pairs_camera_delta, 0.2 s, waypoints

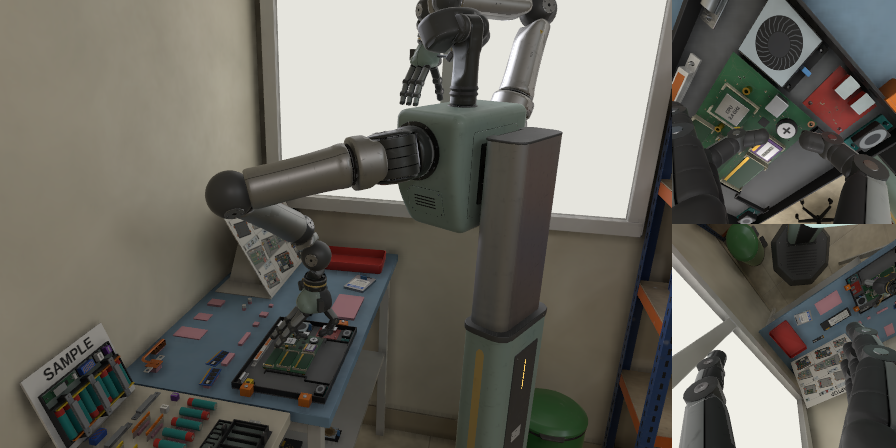R 255 -362 1575, 0 94 33, -70 24 -67, 126, tips 0 -75 145, 23 74 147, 0 74 147, -23 74 147. L -61 300 1450, -5 95 32, 93 -7 36, 29, tips 0 24 129, 23 -101 131, 0 -23 131, -23 -102 129. Base. Camera 790, 0 -94 -34

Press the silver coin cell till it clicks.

R: position x=+0 y=+0 z=+0 | L: position x=+0 y=-7 z=-2 rotation rx=+0.0 ry=-0.1 rz=+0.0 grip=+1 thumb thumb_x=+0 thumb_y=+0 thumb_z=+0 index index_x=+0 index_y=-2 index_z=-2 middle middle_x=+0 middle_y=+0 middle_z=+0 ring ring_x=+0 ring_y=+0 ring_z=+0 | base forward=+0 left=+0 turn_left=+0.0
